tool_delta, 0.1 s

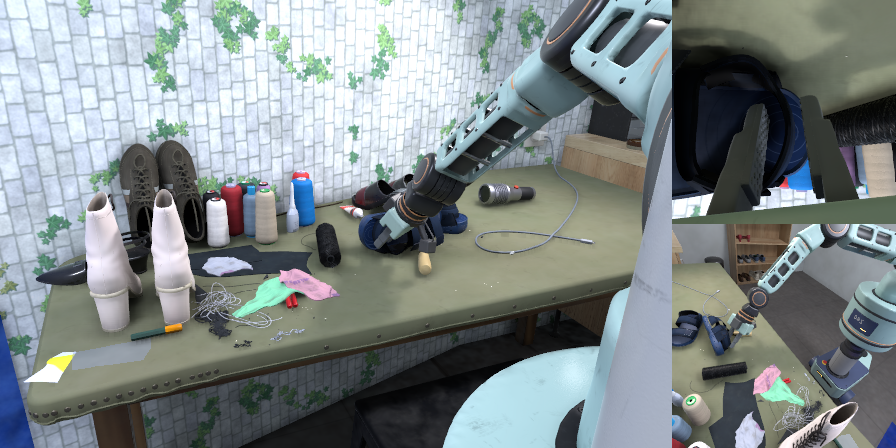R 99 425 991, -37 77 52, -70 14 -70, 22. Camera 450, 0 36 93, 100 -1 0

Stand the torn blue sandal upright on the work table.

R500501501500500500478
